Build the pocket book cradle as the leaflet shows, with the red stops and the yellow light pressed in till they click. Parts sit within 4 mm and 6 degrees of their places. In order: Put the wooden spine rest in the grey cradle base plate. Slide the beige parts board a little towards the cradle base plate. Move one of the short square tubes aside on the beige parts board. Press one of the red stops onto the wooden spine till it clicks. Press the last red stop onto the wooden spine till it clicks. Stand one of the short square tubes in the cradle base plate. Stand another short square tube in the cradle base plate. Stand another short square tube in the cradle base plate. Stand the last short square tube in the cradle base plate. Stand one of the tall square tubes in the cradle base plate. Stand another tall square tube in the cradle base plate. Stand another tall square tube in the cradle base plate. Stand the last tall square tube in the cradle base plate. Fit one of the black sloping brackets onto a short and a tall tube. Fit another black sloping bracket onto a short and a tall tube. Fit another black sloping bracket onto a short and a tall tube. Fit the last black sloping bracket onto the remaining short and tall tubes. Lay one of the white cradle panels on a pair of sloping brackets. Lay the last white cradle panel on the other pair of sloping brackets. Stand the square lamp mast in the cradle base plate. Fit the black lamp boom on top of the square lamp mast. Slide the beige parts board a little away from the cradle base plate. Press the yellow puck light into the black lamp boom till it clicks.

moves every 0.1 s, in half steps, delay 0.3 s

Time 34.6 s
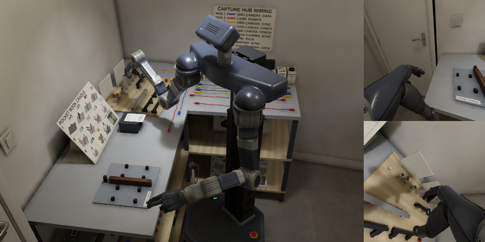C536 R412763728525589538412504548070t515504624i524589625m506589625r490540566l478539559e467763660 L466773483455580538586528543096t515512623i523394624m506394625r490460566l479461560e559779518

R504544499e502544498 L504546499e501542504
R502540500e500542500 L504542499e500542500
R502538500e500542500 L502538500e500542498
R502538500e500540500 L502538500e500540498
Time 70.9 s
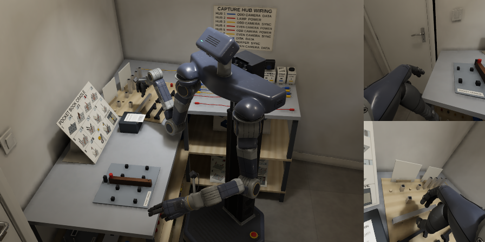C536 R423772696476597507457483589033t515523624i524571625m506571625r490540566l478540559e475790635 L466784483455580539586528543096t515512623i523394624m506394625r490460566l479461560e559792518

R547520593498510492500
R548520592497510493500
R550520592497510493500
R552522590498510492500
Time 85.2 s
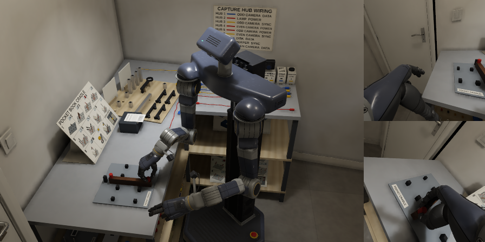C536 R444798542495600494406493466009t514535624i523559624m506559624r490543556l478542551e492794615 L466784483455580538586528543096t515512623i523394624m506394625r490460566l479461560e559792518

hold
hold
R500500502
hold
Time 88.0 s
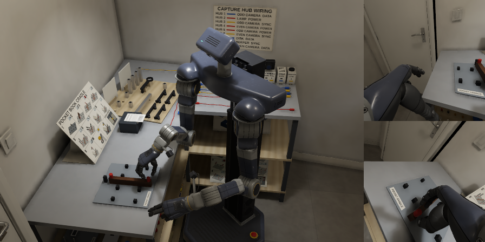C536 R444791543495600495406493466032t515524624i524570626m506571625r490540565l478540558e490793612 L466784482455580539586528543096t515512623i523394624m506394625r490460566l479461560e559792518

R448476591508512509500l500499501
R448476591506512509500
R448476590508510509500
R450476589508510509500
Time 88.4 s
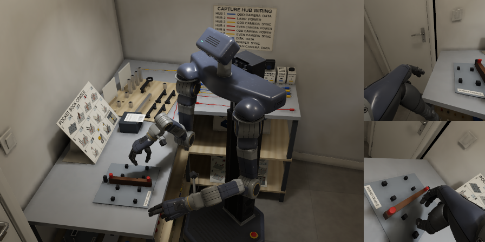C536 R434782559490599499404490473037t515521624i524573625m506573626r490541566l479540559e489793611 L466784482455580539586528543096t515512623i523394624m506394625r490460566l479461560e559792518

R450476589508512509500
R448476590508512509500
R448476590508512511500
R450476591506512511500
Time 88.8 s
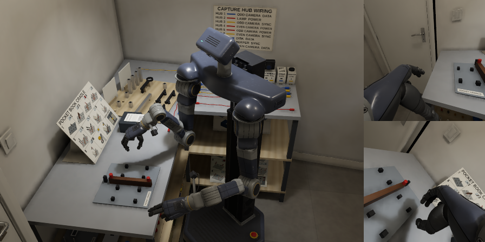C536 R424778576484599505403486479038t515521624i524573625m506573626r490540566l478539560e489793613 L466784482455580539586528543096t515512623i523394624m506394625r490460566l479461560e559792518

R452478591508512509500
R453478593507512507500
R453480593507512505500
R455482594507512503500
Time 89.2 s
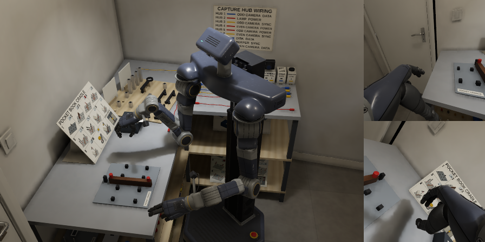C536 R412772599478597512403480488038t515521624i524573625m506573626r490540566l478539560e486793613 L466784482455580539586528543096t515512623i523394624m506394625r490460566l479461560e559792518

R459484595509512502500
R462484597509514502500
R462484599508514500500
R464486601508512498500
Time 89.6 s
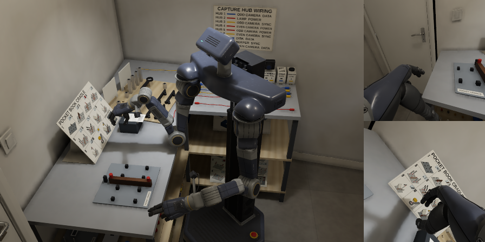C536 R402768619477595520403478495038t515521624i524573625m506573626r490540566l478539560e478791612 L466784482455580539586528543096t515512623i523394624m506394625r490460566l479461560e559792518

R466488600507512497500
R468490600509514494500
R471490601509514494500
R473492603509514492500
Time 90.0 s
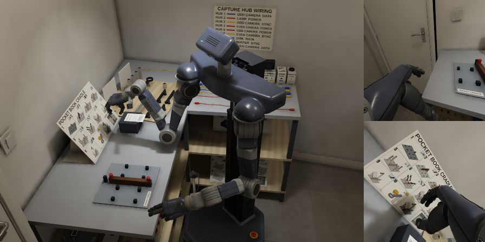C536 R394765641481594527402479503038t515521624i524573625m506573626r490540566l478539560e467787613 L466784483455580538586528543096t515512623i523394624m506394625r490460566l479461560e559792518

R475494603508514490500
R477494602508514490500
R479494604508514490500
R479496604508514490500
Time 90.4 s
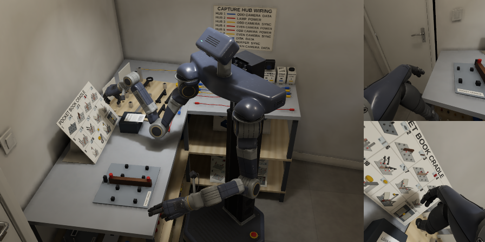C536 R387764664490593534402485513038t515521624i524573625m506573626r490540566l478539560e455781619 L466784483455580538586528543096t515512623i523394624m506394625r490460566l479461560e559792518

R477496602508512490500
R477498602508512488500
R479506602508514488500
R481522593508512490500
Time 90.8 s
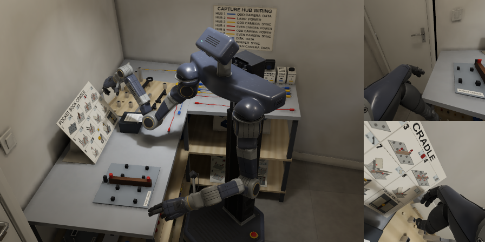C536 R383763687502592539403492522038t515521624i524573625m506573626r490540566l478539560e446774627 L466784483455580538586528543096t515512623i523394624m506394625r490460566l479461560e559792518

R485552570507510495500
R490580545506506497500
R496598519
R501600504
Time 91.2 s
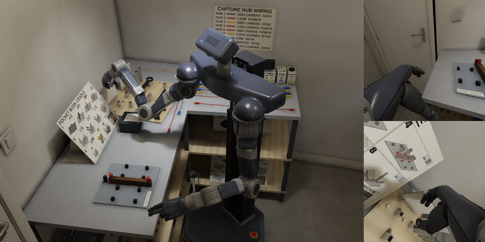C536 R379766709514589543405500531038t515521624i524573625m506573626r490540566l478539560e440766638 L466784483455580538586528543096t515512623i523394624m506394625r490460566l479461560e559792518

R505586505
R506562509
R505530505
R504508501
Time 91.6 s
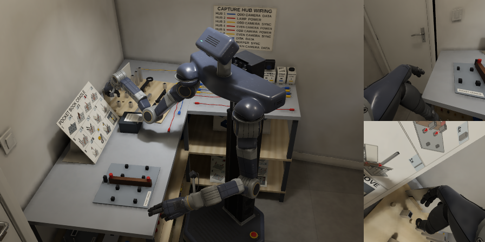C536 R378787713516588544405501532038t515521624i524573625m506573626r490540566l478539560e446772638 L466784483455580538586528543096t515512623i523394624m506394625r490460566l479461560e559792518

hold
R502496500500502500500
hold
R502498498500500500500
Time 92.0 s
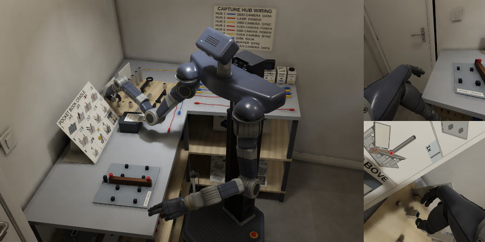C536 R379793715515588544405500532038t515521624i524573625m506573626r490540566l478539560e449775637 L466784483455580538586528543096t515512623i523394624m506394625r490460566l479461560e559792518

hold
hold
R504498497
R506498497
hold
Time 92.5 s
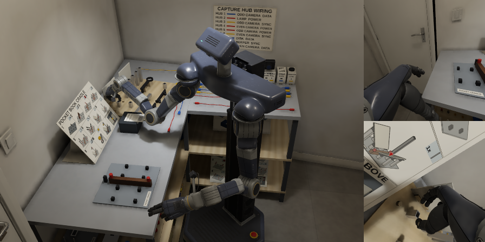C536 R378793714516588544406500533038t515521624i524573625m506573626r490540566l478539560e449774637 L466784483455580538586528543096t515512623i523394624m506394625r490460566l479461560e559792518

hold
R504514511
R508530521500502500500
R508532521
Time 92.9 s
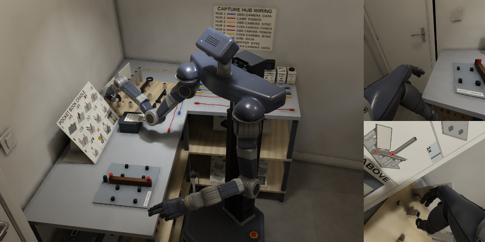C536 R379793714516588544406500533038t515521624i524573625m506573626r490540566l478539560e449775637 L466784483455580538586528543096t515512623i523394624m506394625r490460566l479461560e559792518

R507526515500502502500
R506522511
R506518509
R505508505
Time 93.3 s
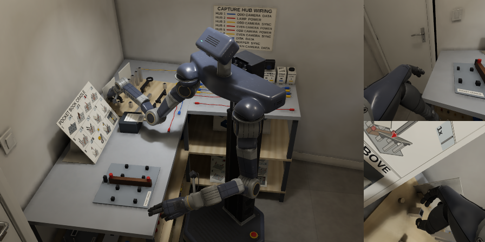C536 R380799718516588544406500534038t515521624i524573625m506573626r490540566l478539560e450775638 L466784483455580538586528543096t515512623i523394624m506394625r490460566l479461560e559792518

R504502501
hold
Rt500504500i500497500m500495499
Rt500512500i500489500m500487499
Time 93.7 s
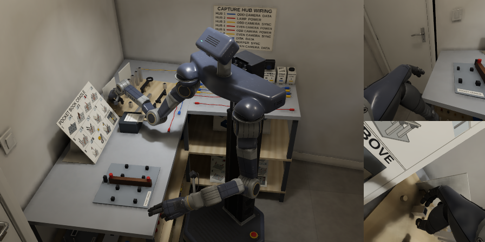C536 R380802719516588544406500534038t515521624i524573625m506573626r490540566l478539560e451776639 L466784483455580538586528543096t515512623i523394624m506394625r490460566l479461560e559792518

Rt500512500m500487500
Rt500511500i500489500m500490500
Rt500503499i499499500m500499499r500500499
Rt501509497i499498499m500497498r500500497l501501498
Rt502515494i498495497m499494496
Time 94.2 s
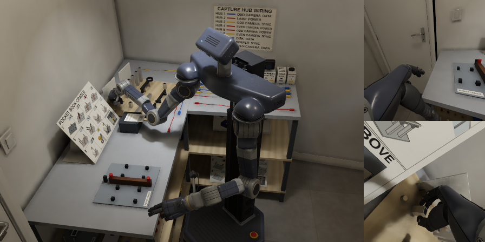C536 R380802719516588544406500534019t515530625i524564625m506563625r490540566l478539560e451776639 L466784483455580538586528543096t515512623i523394624m506394625r490460566l479461560e559792518

Rt501515495i499493498r500500497l501501497
R502496500t501515495i499491497m499491496r500500497
R502486500i499491498l500500498
R502474500r500500497l500500498
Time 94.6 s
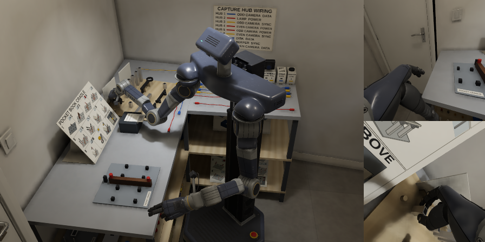C536 R380802719516588544406500534016t515532624i524564625m506562625r490541564l479540558e451776639 L466784483455580538586528543096t515512623i523394624m506394625r490460566l479461560e559792518

R502464500m500492497l500500498
R502460500
R502474500r500501497l500501498
hold
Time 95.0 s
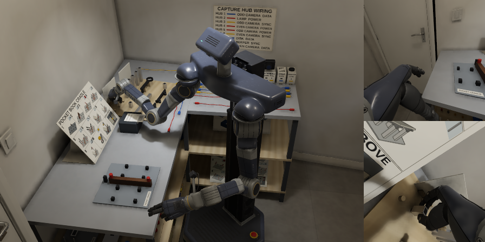C536 R380800719516588544406500534015t515532624i524563625m506562625r490540561l479540556e450776639 L466784483455580538586528543096t515512623i523394624m506394625r490460566l479461560e559792518

hold
R504464499r500501498l500501498
R505430493
R508422466501498504500
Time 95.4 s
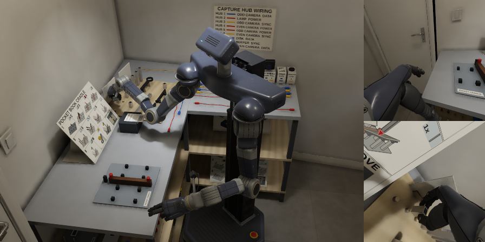C536 R380795719516588544406500534015t515532624i524563625m506562625r490541558l478541553e449774639 L466784483455580538586528543096t515512623i523394624m506394625r490460566l479461560e559792518

R514434434499498506500
R518450413500496508500
R518460405502496510500
R518466403500496508500
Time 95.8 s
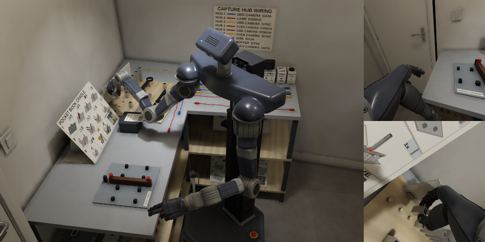C536 R381784716514588545406499534015t515532624i524563625m506562625r490542556l478542551e447773639 L466784483455580538586528543096t515512623i523394624m506394625r490460566l479461560e559792518

R520466402500496508500
R520466402500496510500
R519468400500498510500
R519468400500498508500
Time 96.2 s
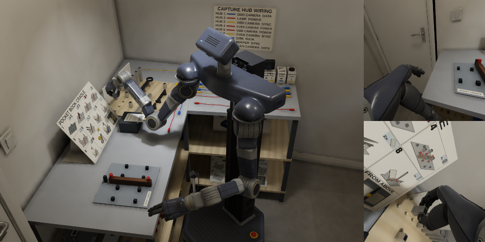C536 R383774696507589545405492531015t515532624i524563625m506562625r490542556l478542551e451778630 L466784483455580538586528543096t515512623i523394624m506394625r490460566l479461560e559792518

R519468400500496508500
R517472401500496508500t500515495r499501500
R517476399499496506500
R519480399499496506500
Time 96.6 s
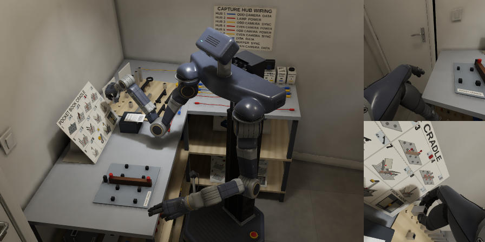C536 R387767675499589546405484528015t515532624i524563625m506562625r490542556l478542551e456782622 L466784483455580538586528543096t515512623i523394624m506394625r490460566l479461560e559792518

R519484399499496504500
R519488397501496504500
R517492397500496502500
R517498399498496500500
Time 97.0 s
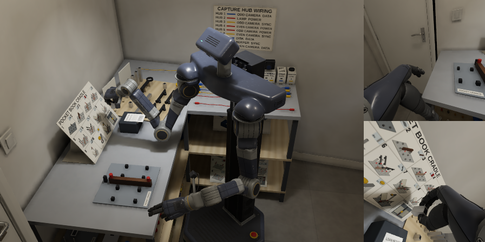C536 R390762653492588546406478525015t514532624i523562625m506562625r490543556l478542551e461785615 L466784483455580538586528543096t515512623i523394624m506394625r490460566l479461560e559792518

R517502399498496500500
R517508399500496498500
R517512399499496496500
R517516399499496496500
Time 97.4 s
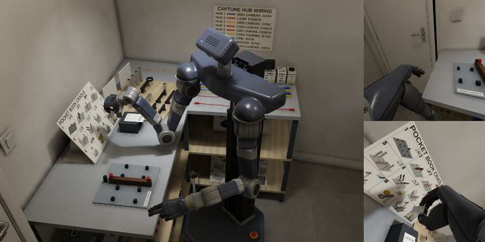C536 R393760630488588546405476522015t514532624i523562625m506562625r489543556l478542551e464785609 L466784483455580538586528543096t515512623i523394624m506394625r490460566l479461560e559792518

R517520401499496496500
R516526403499496494500
R516530403498496492500
R514532404498496492500
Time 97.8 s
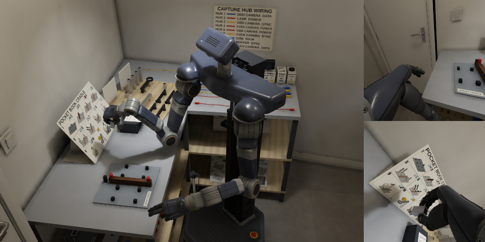C536 R396763608488588545404478519015t514532624i523562625m506562625r489543556l478542551e466785603 L466784482455580538586528543096t515512623i523394624m506394625r490460566l479461560e559792518

R514536406498494490500
R515538408500494490500
R515538408500496490500
R514538406498496490500
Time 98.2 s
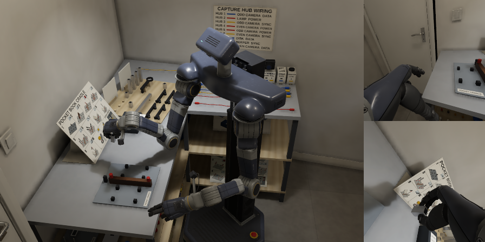C536 R399770586491589545403482516015t514532624i523562625m506562625r489543556l478542551e467783597 L466784482455580538586528543096t515512623i523394624m506394625r490460566l479461560e559792518

R514538406498496490500
R515538408498496492500
R515538408497496493500
R514538414497496493500
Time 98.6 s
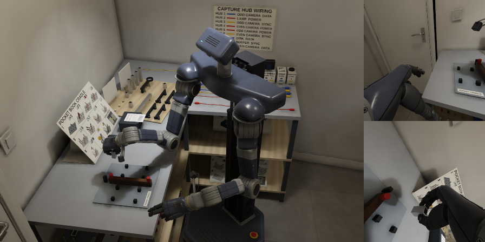C536 R402778565497589545401490513015t514532624i523562625m506562625r489543556l478542551e467780589 L466784482455580538586528543096t515512623i523394624m506394625r490460566l479461560e559792518

R514538424498496492500
R509544453
R504546481498498498500
R500530498t502515496i499492497
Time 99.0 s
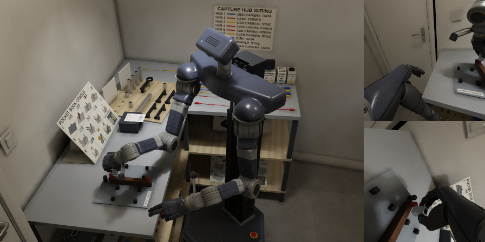C536 R405787545501590544401496510015t514532624i523562625m506562625r489543556l478542551e468774580 L466784482455580538586528543096t515512623i523394624m506394625r490460566l479461560e559792518

hold
hold
hold
hold
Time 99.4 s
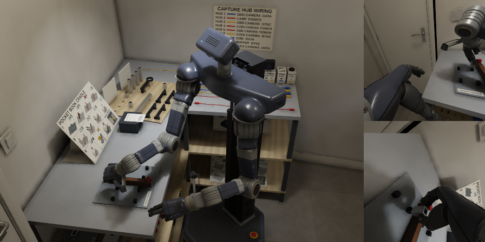C536 R406796538503590544400499509015t514532624i523562625m506562625r489543556l478542551e469773577 L466784482455580539586528543096t515512623i523394624m506394625r490460566l479461560e559792518

hold
R501498504
R499498506
hold
hold
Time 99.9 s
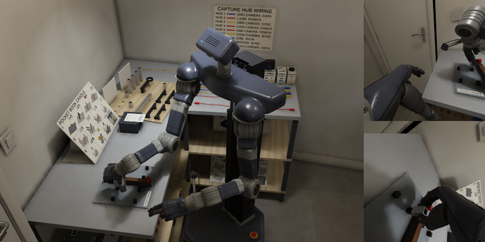C536 R406796538503590544400499509015t514532624i524562625m506562625r489543556l478542551e469773578 L466784482455580539586528543096t515512623i523394624m506394625r490460566l479461560e559792518

hold
R500500502
R500500502500502500500
R500500502502504498500
R500500502
R500502502500504500500
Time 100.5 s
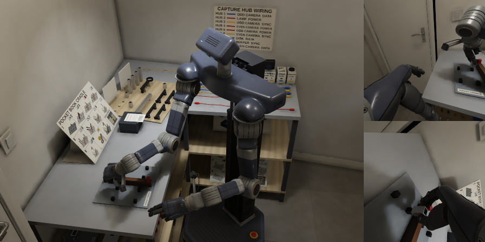C536 R405796538503590544400499509015t514532624i524562625m506562625r489543556l478542551e469773578 L466784482455580539586528543096t515512623i523394624m506394625r490460566l479461560e559792518

R500502502500504500500
R500502502
R500502502502502500500
R500502502502504500500
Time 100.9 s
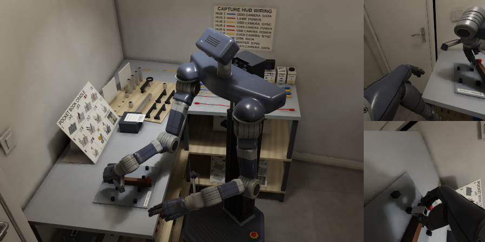C536 R405796538505590544401499512015t514532624i524562625m506562625r489543556l478542551e468772577 L466784482455580539586528543096t515512623i523394624m506394625r490460566l479461560e559792518

R500500500500504500500
R500502502
R500506502
R501508504
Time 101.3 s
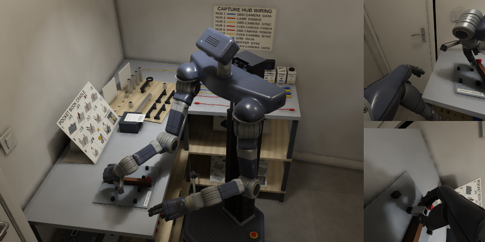C536 R405797538506589545401500513015t514532624i524562625m506562625r489543556l478542551e468771576 L466784482455580539586528543096t515512623i523394624m506394625r490460566l479461560e559792518

R501508504
R500508502
R500508502t503516495
R500508502
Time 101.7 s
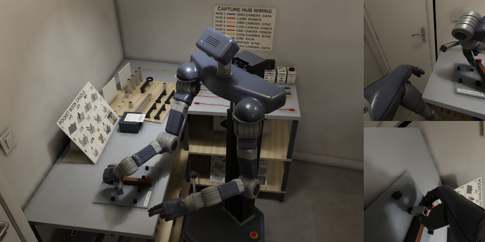C536 R405798538506589545401500515015t514532624i524562625m506562625r489543556l478542551e468771576 L466784482455580539586528543096t515512623i523394624m506394625r490460566l479461560e559792518

R500510502
R500510502
R500508502
R500508502
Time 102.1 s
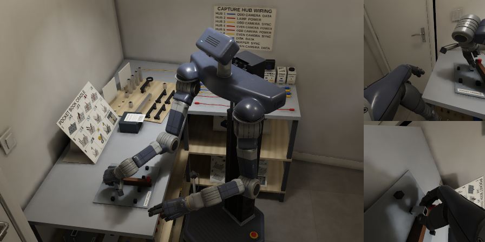C536 R405800538506589545401500515015t514532624i524562625m506561625r489543556l478542551e468772577 L466784482455580539586528543096t515512623i523394624m506394625r490460566l479461560e559792518

R502510502
R502508502
hold
hold
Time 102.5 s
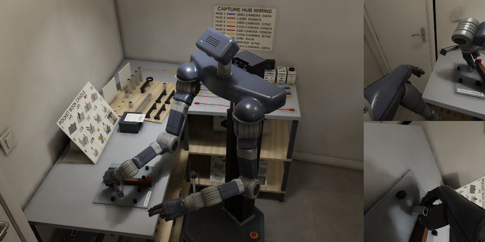C536 R405802538506589545401500515015t514532624i524562625m506561625r489543556l478542551e468772577 L466784482455580539586528543096t515512623i523394624m506394625r490460566l479461560e559792518

R500500502
hold
R500500502
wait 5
Rt503512496i499495498m500494498
Rt501504499i500498499m500498499
Rt500499500i500501500m500501500
Rt500498500i500502500m500502500
Rt500497500i500503500m500503500
Rt500496500i500504500m500504500
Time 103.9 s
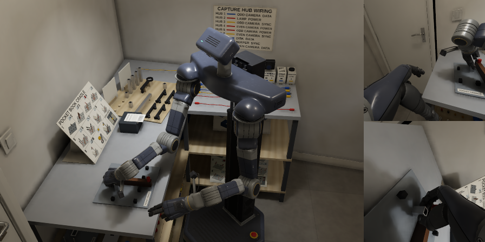C536 R405803538506589545401500515017t514530624i524562625m506562625r489543556l478542551e468772577 L466784482455580539586528543096t515512623i523394624m506394625r490460566l479461560e559792518

Rt501495500i500505500m500506500r500499502l501498502
Ri500504501r500498506l500499503
Rr500499504l501498506
Rr500499503
R500494502r500500502l500500503
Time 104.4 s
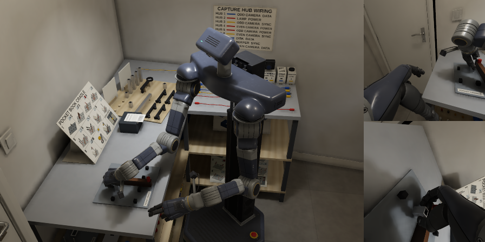C536 R405803538506589545401500515026t514526624i524567625m506567625r490542557l478541552e468772577 L466784482455580539586528543096t515512623i523394624m506394625r490460566l479461560e559792518

R500476502l500500502
R501452504t500496500i500504500m500504500r500500502
R501430504r500500502
R501416506r500500502l501500501
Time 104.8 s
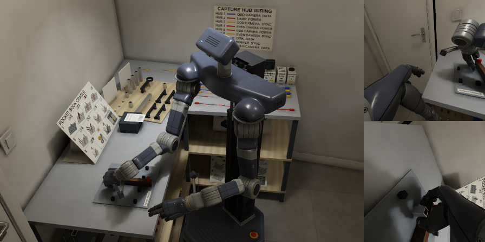C536 R405803538506589545401500515031t515524624i524569626m506570625r490541562l478540557e468772577 L466784482455580539586528543096t515512623i523394624m506394625r490460566l479461560e559792518

R501416524498502500500r500500502
R499426549496502501500
R499456578492504502500e512526522
R499482598491506504500e536542528
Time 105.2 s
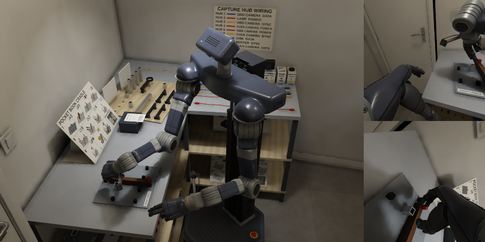C536 R405789538506589545401499515038t515521624i524573626m506573625r490541564l478539559e466769575 L466784482455580539586528543096t515512623i523394624m506394625r490460566l479461560e559792518

R499496608491506504500e546544528
R499498608489506504500e543538524
R497498611489506504500e528532531
R497496611491506504500
